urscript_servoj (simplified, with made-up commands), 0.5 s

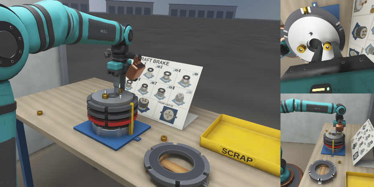R joints 7 3 95 0 82 102, 686 -79 175, 0 0 -100, 95 -32 0, 31. Camera -147 -336 482, 92 18 -35, 21 -98 4
servoj([0.1261, 0.0539, 1.6531, 0.0026, 1.4305, 1.7746])
rq_move(183)

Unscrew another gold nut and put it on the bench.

servoj([0.1260, 0.0543, 1.6533, 0.0031, 1.4308, 1.5776])
rq_move(254)
